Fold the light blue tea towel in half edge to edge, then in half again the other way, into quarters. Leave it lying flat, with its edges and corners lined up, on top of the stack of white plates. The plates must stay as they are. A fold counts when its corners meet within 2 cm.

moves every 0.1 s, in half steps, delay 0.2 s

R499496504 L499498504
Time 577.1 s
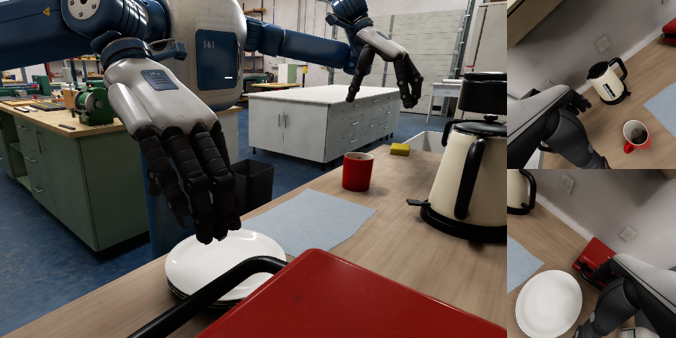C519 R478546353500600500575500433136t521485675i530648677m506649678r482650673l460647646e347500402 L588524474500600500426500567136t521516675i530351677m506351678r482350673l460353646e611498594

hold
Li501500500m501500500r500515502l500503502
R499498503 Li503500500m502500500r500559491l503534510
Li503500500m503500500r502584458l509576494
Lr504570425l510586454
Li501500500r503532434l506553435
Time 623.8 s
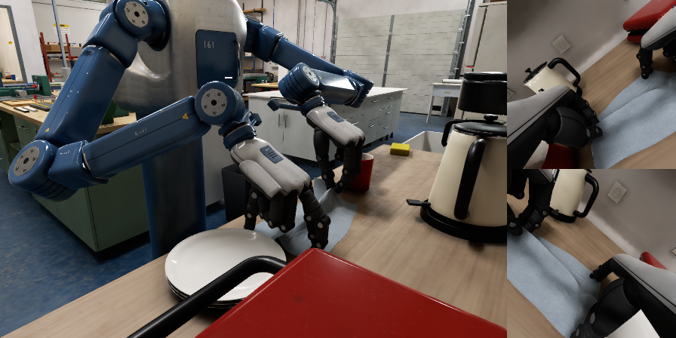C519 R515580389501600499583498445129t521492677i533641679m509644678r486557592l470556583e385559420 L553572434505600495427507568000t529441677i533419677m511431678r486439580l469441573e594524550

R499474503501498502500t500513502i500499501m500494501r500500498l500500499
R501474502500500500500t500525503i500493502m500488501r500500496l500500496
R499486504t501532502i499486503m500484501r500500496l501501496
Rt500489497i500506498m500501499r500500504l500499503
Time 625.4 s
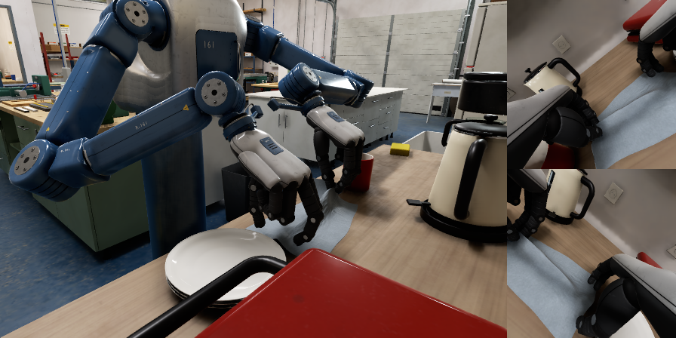C519 R515576388501600500582499443070t522521677i533615678m509609678r486557594l469555585e387559419 L553572434505600495427507568000t529441677i533419677m511431678r486439580l469441573e594524550

Rt500509500i500489500m500489500
Rt500510500i500489500m500495500
Rt500509500i500495500m500496500
Rt500504500i500495500m500498500
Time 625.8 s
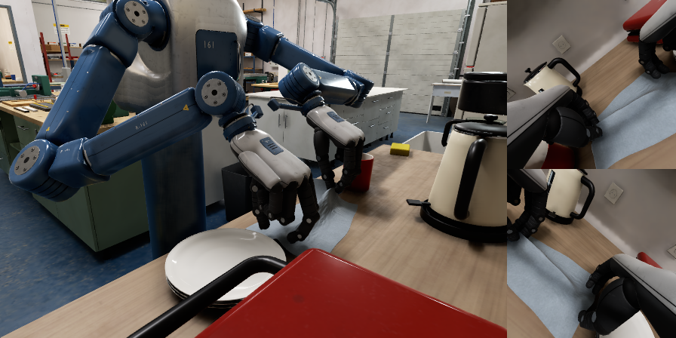C519 R515576388501600500582499443045t522532677i534601678m509596678r486557594l469555585e387559419 L553572434505600495427507568000t529441677i533419677m511431678r486439580l469441573e594524550

Ri500498500
Rt501513497i499492499m500493498r500500498l501501498
R499500503500502500500t500501500i500499500m500499500r500500501l501500500
R499508503500504500500t499499500i500499500m500501500r500500501
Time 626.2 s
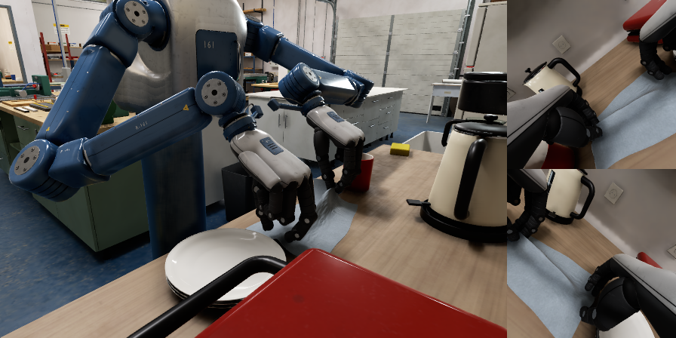C519 R515576388501600500582499443031t522540676i533593678m509592678r486557593l470555584e387558419 L553572434505600495427507568000t529441677i533419677m511431678r486439580l469441573e594524550

R500514500500508500500i501502500r500500501
R500516500498508501500
R500514500498508501500
R498514501498508501500
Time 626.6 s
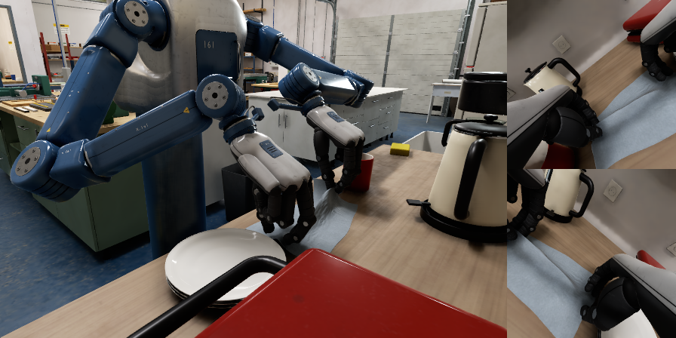C519 R515579388501600500579499439032t521540676i534593678m509593678r486557594l470555585e387560420 L553572434505600495427507568000t529441677i533419677m511431678r486439580l469441573e594524550

R499512503500506500500
hold
hold
Rt501500501m500501501
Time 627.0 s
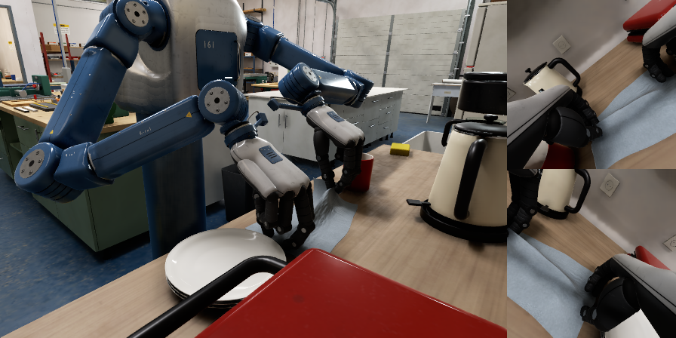C519 R515580388501600500577499436032t521540676i534593678m509593677r486557594l470555585e387561421 L552572434505600495427507568000t529441677i533419677m511431678r486439580l469441573e594524550

hold
hold
R498510501t501503500i500498500m500498500
Rt501506500i500496500m500496500
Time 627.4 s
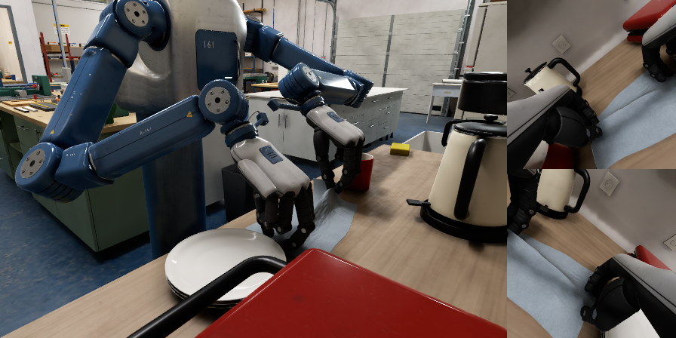C519 R515580388501600500577500436032t521540677i534593678m509593678r486557594l470555585e388561421 L553572434505600495427507568000t529441677i533419677m511431678r486439580l469441573e594524550

Rm500495500
R497512499i500496500m500496500
R497512499t500507499i500496500m500495500
R497512499t499508499i500496500m500496500
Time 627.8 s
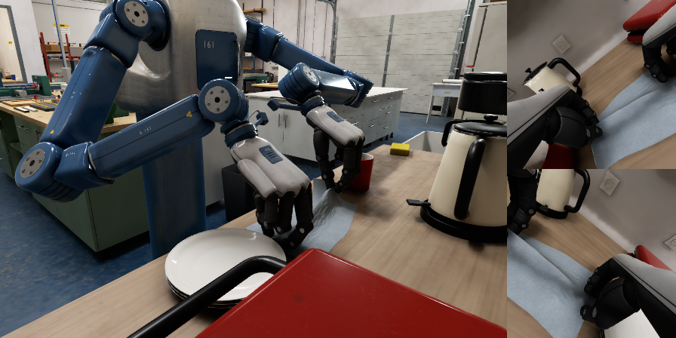C519 R514580388500600500577500436026t522541677i534589678m509588678r486557594l470555585e388561421 L552572434505600495427507568000t529441677i533419677m511431678r486439580l469441573e594524550

R497512499t499508499i500496500m500496500
Rt499508499i500496500m500495500
Rt499508499i500496500
Rt498509499i500496500m500496500
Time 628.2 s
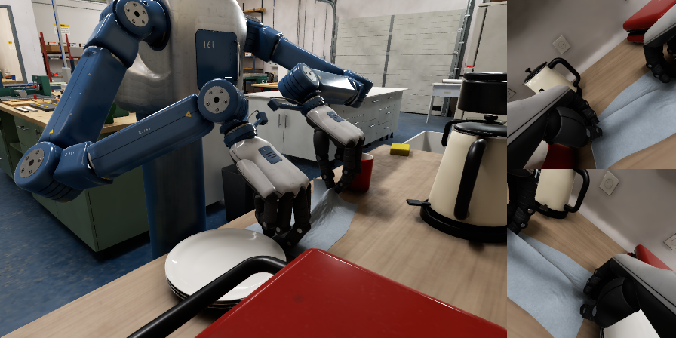C519 R514580387500600501577500436019t523543678i534584678m509583678r486557594l470555585e387561421 L553572434505600495427507568000t529441677i533419677m511431678r486439580l469441573e594524550

Ri500496500m500496500
Rt498510498i500496500m500496500
Rt499511498i500495500m500496500
Ri500495500m500496500
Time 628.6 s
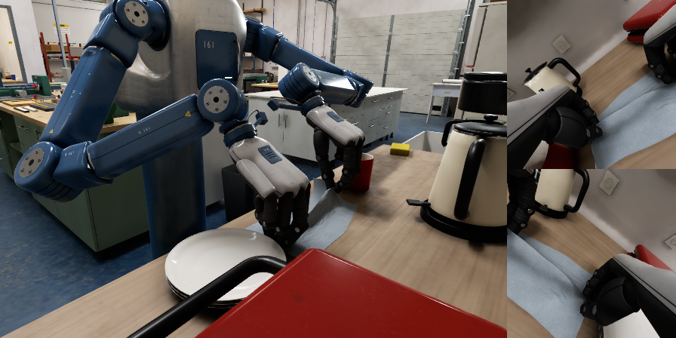C519 R514580387500600501577500436012t523545678i534579678m509577678r486557594l470555585e387561421 L553572434505600495427507568000t529441677i533419677m511431678r486439580l469441573e594524550

Rt499509499i500495500m500496500
Rt499509499i499495500m500495500
Rt499509499i499494500m500495500
Rt499511497i499496499m500497499
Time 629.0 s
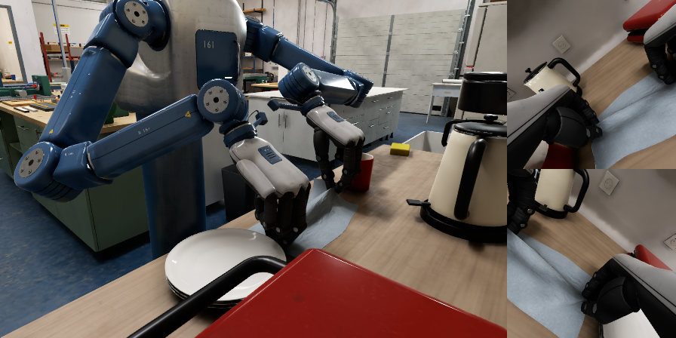C519 R514580387500600500577500436003t522549678i534573679m509573678r486557594l470555585e387561421 L553572434505600495427507568000t529441677i533419677m511431678r486439580l469441573e594524550

Rt501524492i497490496m499491495r500500497l500501497
Rt502536487i496485494m498486492r500500496l501500496
Rt503540484i496485493m498484491r500500496l501501496
Rr500500496l501501496
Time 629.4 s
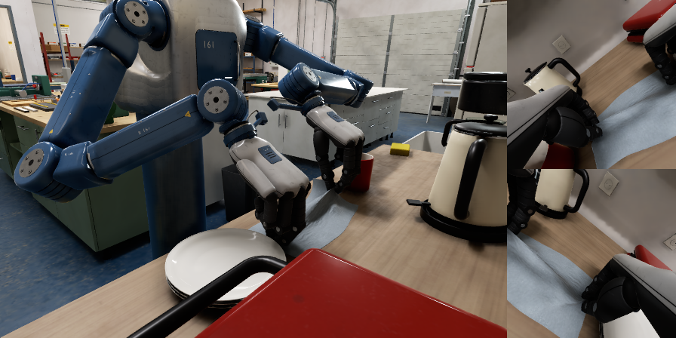C519 R514580387501600500577500436000t522550678i534569678m507571678r486557591l470556582e387561421 L552572434505600495427507568000t529441677i533419677m511431678r486439580l469441573e594524550

Rr500500496l501501496
Rr500500496
Rt504539485r500501496l500501497
Rr499501496l500501497
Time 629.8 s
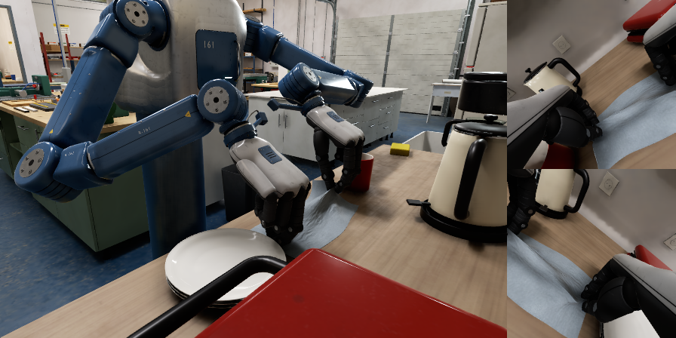C519 R514580387501600500577500436000t521551678i535570678m504570677r486557586l471557577e387561421 L552572434505600495427507568000t529441677i533419677m511431678r486439580l469441573e594524550

Rr499501496l500501497
Rr499501497l500501497
R497508499497502499500r500502497
R496496499495502498500l500501498
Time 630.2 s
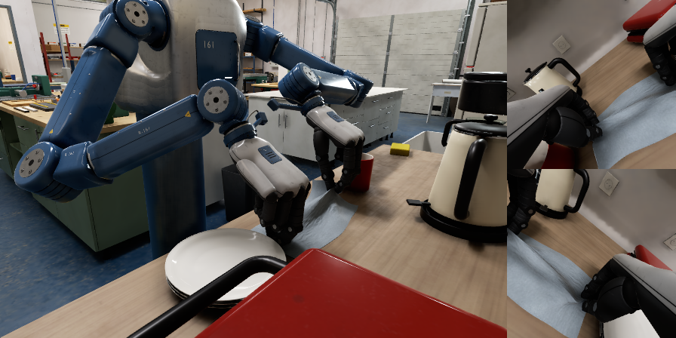C519 R514580387501600500577500436000t521551678i535570678m504570677r486558582l470558574e387561421 L552572434505600495427507568000t529441677i533419677m511431678r486439580l469441573e594524550

R494484502494502496500r500502499l500501499
R492472503494504496500r499502499
R491466505494504496500
R493466504494504496500
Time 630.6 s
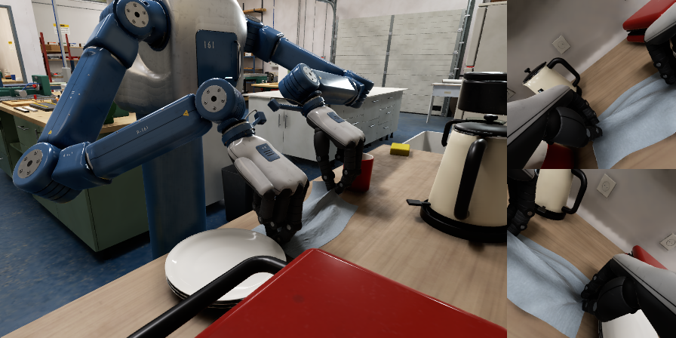C519 R514578387503600498575496434000t521552678i535571678m504570677r486560580l469559572e386561421 L553573433505600495427507568000t529441677i533419677m511431678r486439580l469441573e594524550

R495472504
R497484503
hold
hold
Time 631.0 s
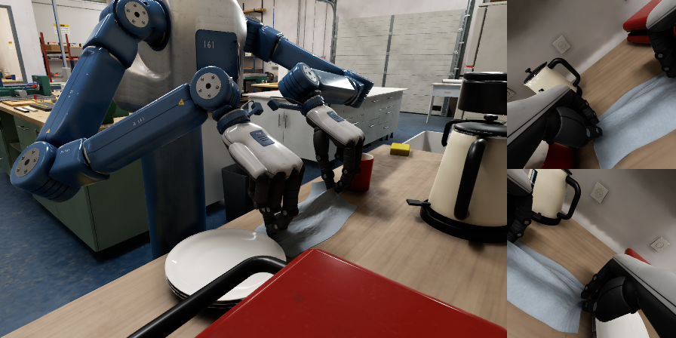C519 R513572387505600495574493433000t521552678i535571678m504570677r485561579l469560572e385560421 L553572434505600495427507568000t529441677i533419677m511431678r486439580l469441573e594524550

hold
hold
R504480507490502489500 L506480504490500489500
R510462511480502477500 L510464503480500477500
R508458512474502473500 L508460504474500473500
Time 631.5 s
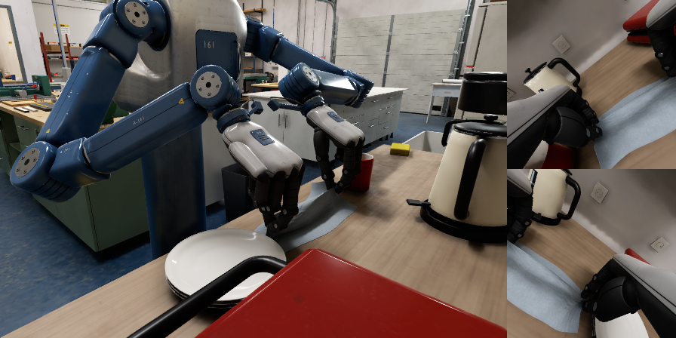C519 R513572387506600495574492433000t521552678i535571678m504570677r485561579l469560572e384561422 L553572434506600494427508568000t529441677i533419677m511431678r486439580l469441573e594523550

R507462508474502473500m504486492 L507466502474500473500
R507468502474502473500 L508472499474500475500e503496503
R508472497474500473500 L509474495476500474500e502496499
R508476497474500473500m496484492 L507476496476500472500e499500498
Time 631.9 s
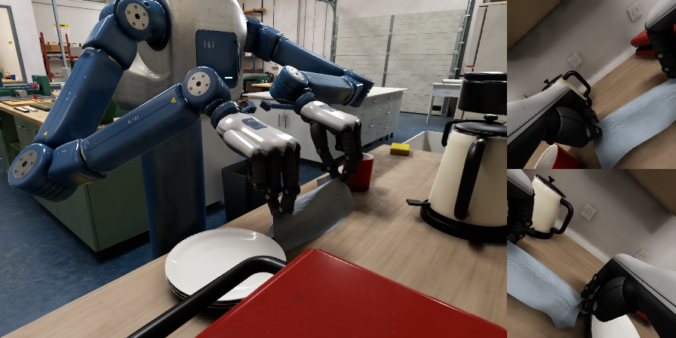C519 R516563387526593475568464436000t523552678i535571678m511571678r485561579l469560572e377564429 L556563432527593475432537564000t529441677i533419677m511431678r486439580l469441573e595523552

R508476497473500471500 L507478496474500473500e497504499
R508478497473500471500 L507482496474500473500e497504499
R509482495473500471500 L509484495474500473500e495506498
R510486492473500471500 L509488495474500473500e492510496
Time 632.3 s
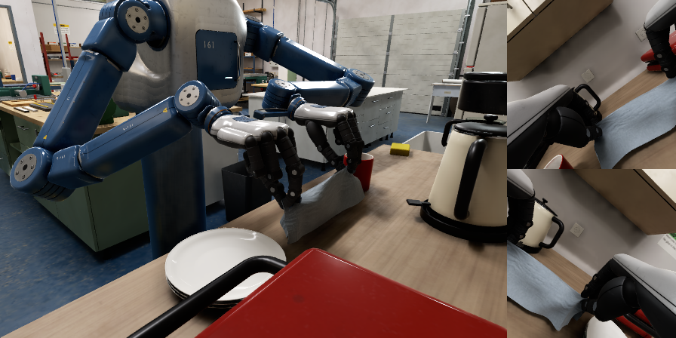C519 R518557385543580459559441445000t523552678i535571678m512571678r485561579l469560572e371569440 L558558430544580459442560555000t529441677i533419677m511431678r486439580l469441573e595523552

R511492494476500474500 L509492495476500474500e492512496
R506494498483500482500 L505496496484500484500e494508496
L502498499494500494500
hold
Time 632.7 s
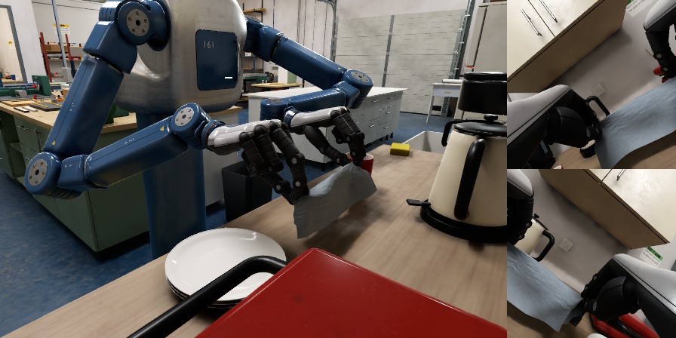C519 R521554383555565448548424456000t523552678i535570678m512571678r485561579l469560572e370576454 L561556428556565448453576544000t529441677i533419677m511431678r486439580l469441573e594525551

R501498502
R501498502
hold
hold
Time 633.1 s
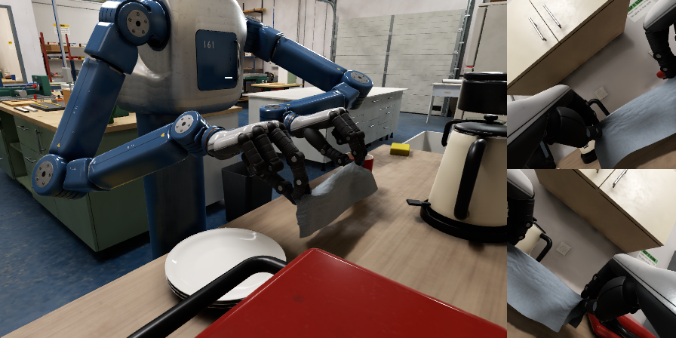C519 R521555383556564448547423456000t523552678i535570678m512571678r485561579l469560572e370577455 L561556428556564448453577544000t529441677i533419677m511431678r486439580l469441573e594525551

hold
hold
hold
hold
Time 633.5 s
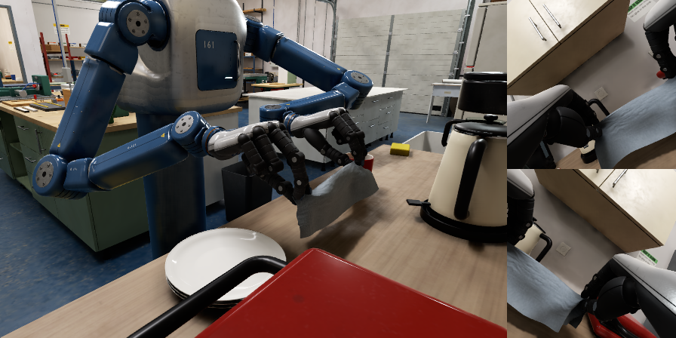C519 R521555383556564448547423456000t523552678i535570678m512571678r485561579l469560572e371577455 L561556428556564448453577544000t529441677i533419677m511431678r486439580l469441573e594525551

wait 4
R505520496490500491500 L506522498490500489500
R510544492481500481500e534546605 L510544492481500481500
R508558499480500479500e542550627 L505556496481500481500
R499548511484500484500 L496544506484500484500
R481538524490500489500 L480534522490500489500e483528500
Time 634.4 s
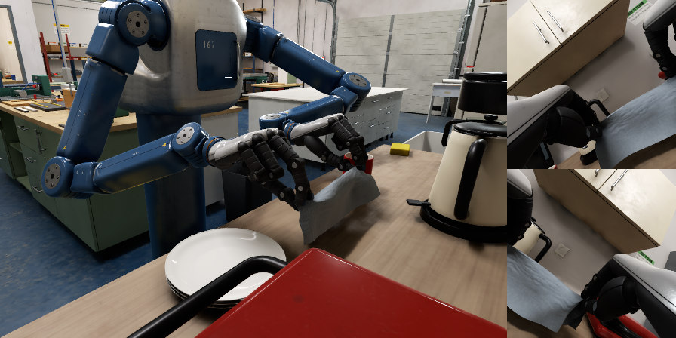C519 R523561381562553442539415464000t523552678i535570678m512571678r485561579l469560572e375583471 L562562426562553442461585536000t529440677i533419677m511432678r486439580l469441573e591530551

R467528534 L467526534e486526503
R462522538 L462520536e484536516
R466516535 L465518533501500502500e480546528
R480508522501500502500 L480510522501500502500e486532522
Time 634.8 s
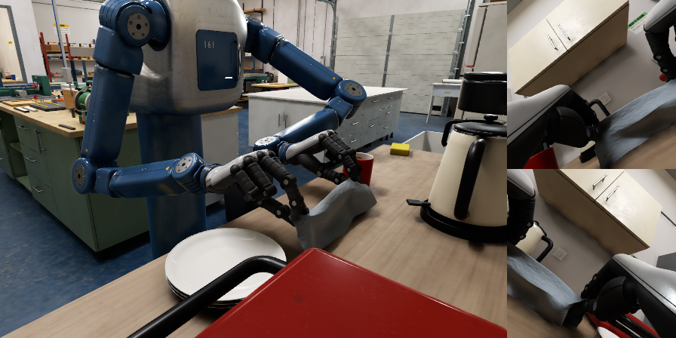C519 R518567386565548440535412468000t523552678i535570678m512571678r485561579l469560572e376586492 L558568430564547440466588532000t529440677i533419677m511432677r486439580l469441573e588536552

R494502508
L501500502
hold
hold
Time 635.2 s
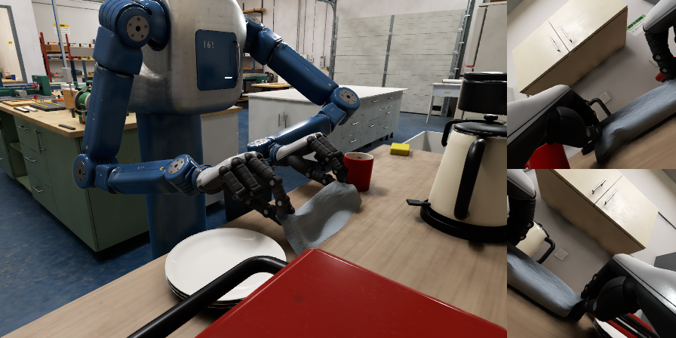C519 R515569389564548440535412467000t523552678i535570678m512571678r485561579l469560572e373586495 L554570434564548440465588533000t529440677i533419677m511432677r486439580l469441573e586540555

hold
hold
R499496504
L499498503
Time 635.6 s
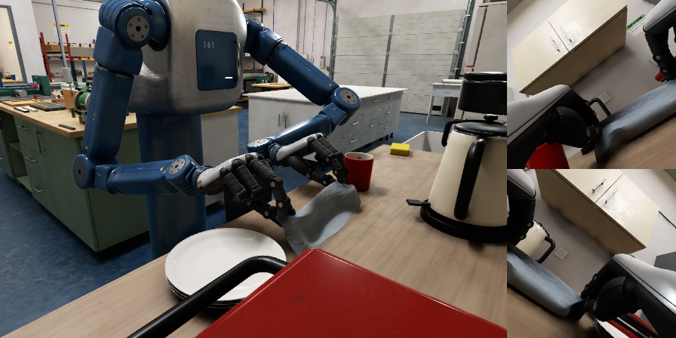C519 R515569389564548440536412467000t523552678i535570678m512571678r485561579l469560572e373586495 L554570434564548440465588533000t529440677i533419677m511432677r486439580l469441573e586540555

R499498503
hold
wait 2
R487504513503500503500 L488504515503500503500
R477510525506500506500 L477510525506500506500e488526521
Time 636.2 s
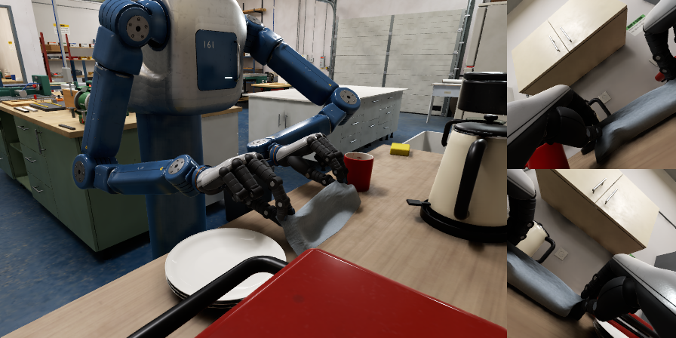C519 R514569389564549441536413467000t523552678i535570678m512571678r485561579l469560572e373586495 L554570434564548440465588533000t529440677i533419677m511432677r486439580l469441573e586541555

R471514531507500508500 L470514529509500508500e482540534
R472514529510500509500 L472516529510500509500
R475516526510500511500 L473518526510500511500
R479518524511500513500 L478518522508500512500
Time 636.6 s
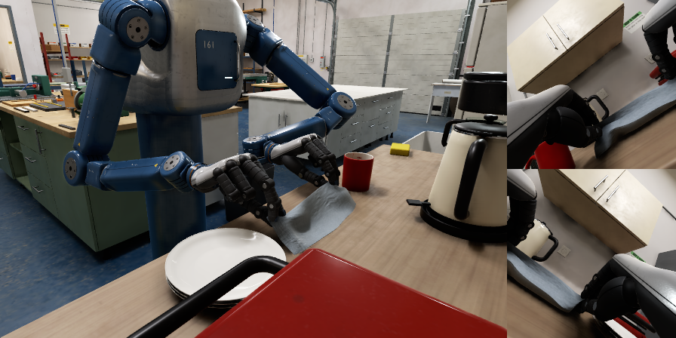C519 R508573395561556444541417462000t523552678i535570678m512571678r485561579l469560572e364582494 L548574440560556444459583539000t529440677i533419677m511432677r486439580l469441573e583547560

R489512517 L486512513507500508500
R496502508503500503500 L496504506
hold
hold
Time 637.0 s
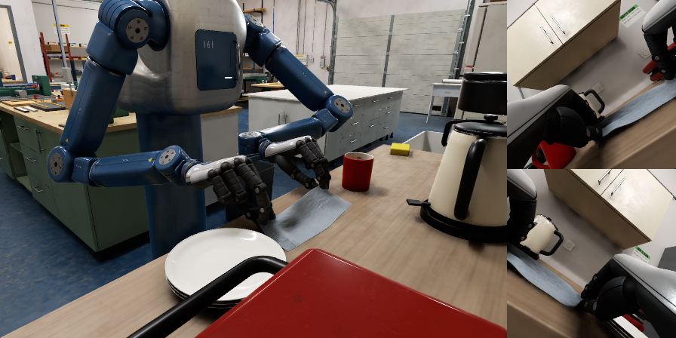C519 R506576398558561446545421458000t523552678i535570678m512571678r485561579l469560572e358579491 L545577442558561446456579542000t529440677i533419677m511432677r486439580l469441573e582549561

hold
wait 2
R500498500
hold
hold
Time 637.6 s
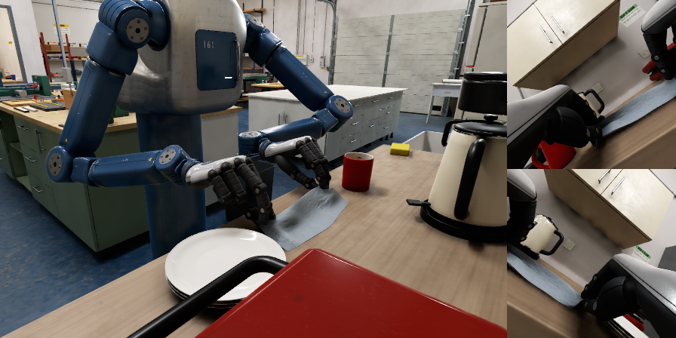C519 R506576398558561446545421458000t523552678i535570678m512571678r485561579l469560572e358579490 L545577442558561446456579542000t529440677i533419677m511432677r486439580l469441573e582549561

hold
R499482504497500497500 L501486502490500489500e492512507
R498466505494500494500 L501472502478500478500e482526517
R498462505491500492500 L499470504474500475500e476534523
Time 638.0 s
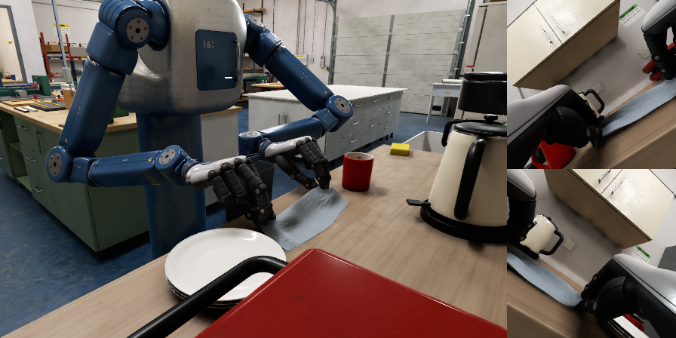C519 R506574398559560446544420459000t523552678i535570678m512571678r485561579l469560572e358579490 L545575441561556444460583539000t529440677i533419677m511432677r486439580l469441573e581549562

R497466503494500494500 L499472504474500473500e477532520
R499472503494500494500 L499480503474500473500e481522511
R501476502494500494500 L499482503473502471500e480522509
R503480501494500494500 L501484502473502471500e479524512
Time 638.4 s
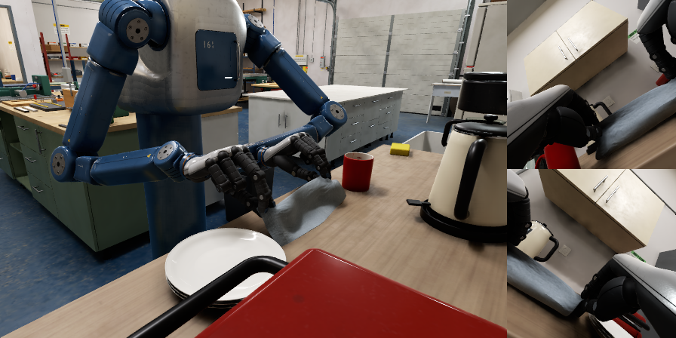C519 R506567398561555443540416463000t523552678i535570678m512571678r485561579l469560572e359580493 L546568441569533436476594523000t529440677i533419677m511432677r486439580l469441573e577556565

R503480501 L501488502474500473500e480520505
R501482502496502495500 L499490503474500473500e478520499
R500486500 L499494503474500475500e475522502
R501492502497500497500 L501500502484500484500
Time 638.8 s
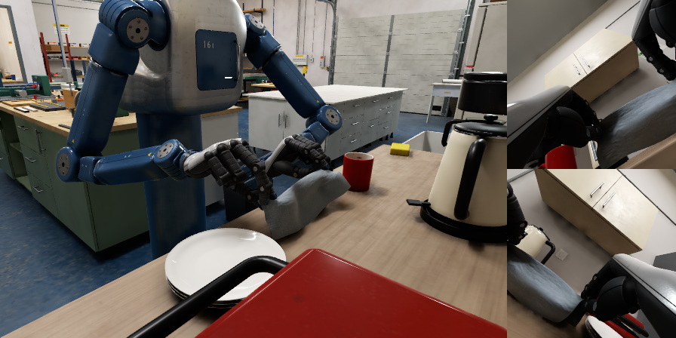C519 R506563397563551441537414465000t523552678i535570678m512571678r485561579l469560572e362581497 L546565441573509432494600507000t529440677i533419677m511432677r486439580l469441573e572560567

L501498502
hold
hold
hold
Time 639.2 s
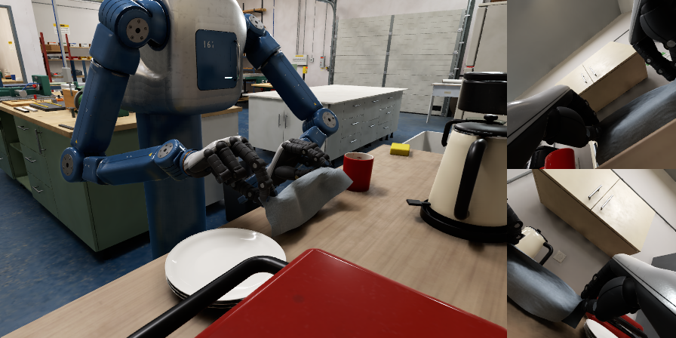C519 R506563397563550441536413466000t523552678i535570678m512571678r485561579l469560572e363581498 L546564441573500432501600500000t529440677i533419677m511432677r486439580l469441573e570562567

hold
hold
hold
hold
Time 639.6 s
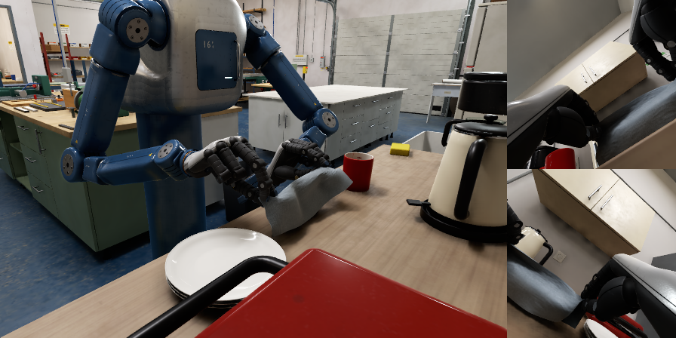C519 R506563397563550441536413466000t523552678i535570678m512571678r485561579l469560572e363581498 L546564441573500432500600500000t529440677i533419677m511432677r486439580l469441573e570562567

hold
hold
hold
hold
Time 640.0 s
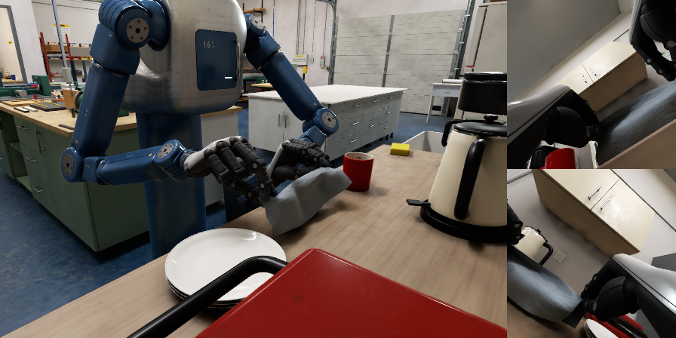C519 R506563397563550441536413466000t523552678i535570678m512571678r485561579l469560572e363581498 L546564441573500432500600500000t529440677i533419677m511432677r486439580l469441573e570562567

hold
hold
hold
hold
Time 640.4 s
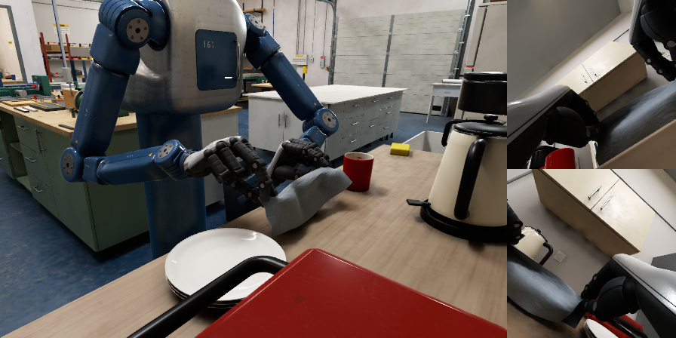C519 R506563397563550441536413466000t523552678i535570678m512571678r485561579l469560572e363581498 L546564441573500432500600500000t529440677i533419677m511432677r486439580l469441573e570562567

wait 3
R498500505 L498498505
R488506515497500499500 L488504515
R477512525497500497500 L477512525
R470516529497500497500 L470516529e477526525
R472518529497500497500 L472516529e468534536
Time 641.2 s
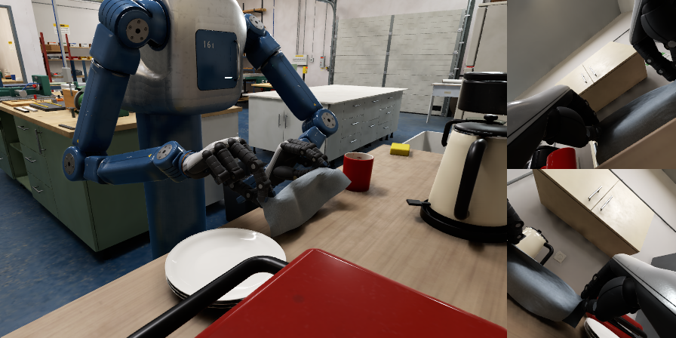C519 R504564399564548440535413467000t523552678i535570678m512571678r485561579l469560572e363581505 L544566443573500432500600500000t529440677i533419677m511432677r486439580l469441573e569563568

R474520528 L475518526e472528531
R474522528 L478518522501502502500
R473522526 L481518519503502503500
R476520523 L483516519503500503500
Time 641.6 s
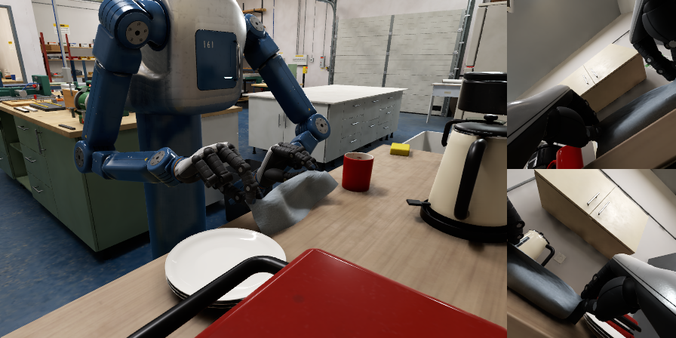C519 R497569406565547440534412468000t523552678i535570678m512571678r485561579l469560572e363579520 L538570448573501431499600501000t529440677i533419677m511432677r486439580l469441573e564569574

R484512516 L489508512
L496502506
hold
hold
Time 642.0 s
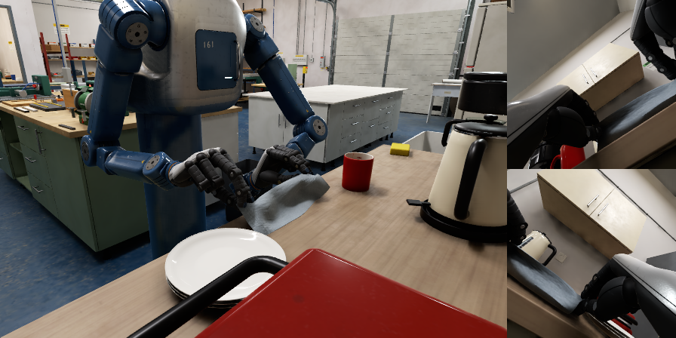C519 R495572408565547440534412468000t523552678i535570678m512571678r485561579l469560572e363577528 L536572450573503432498600502000t529440677i533419677m511432677r486439580l469441573e562570576

R501498502 L499498503
hold
hold
L499498503
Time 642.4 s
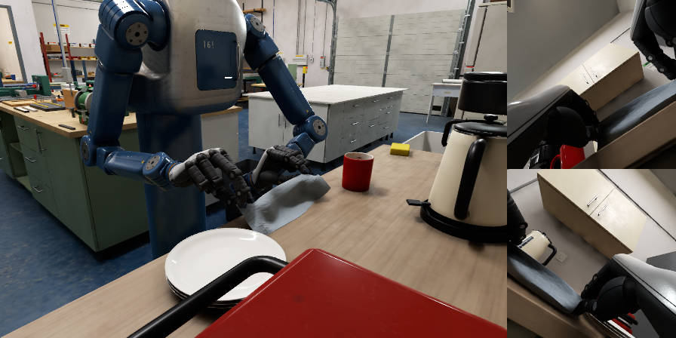C519 R495572408565547440534412468000t523552678i535570678m512571678r485561579l469560572e363577528 L536572450573503432498600502000t529440677i533419677m511432677r486439580l469441573e562570576

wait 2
R493500504493496492500 L496500506
R488504508483492482500 L491500510
R486508513482490479500e564506556 L489502512497500499500
R487508513482490479500t502539484e540506524 L491504511
